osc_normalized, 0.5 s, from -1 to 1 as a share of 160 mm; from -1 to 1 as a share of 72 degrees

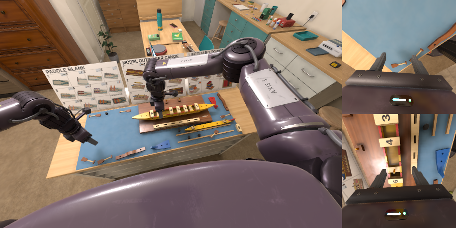R 514 -26 126, 1 0 -100, -100 2 -1, 68. L 415 349 126, 0 0 -100, -72 -70 0, 68. Base. Camera 125 -10 686, 53 -11 -84, -20 -98 0

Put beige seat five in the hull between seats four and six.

[-0.274, -0.826, -0.032, 0.003, 0.001, -0.017, -0.23, 0.000, -0.002, 0.001, 0.000, 0.000, 0.000, -0.23, 0.000, 0.000, 0.000]
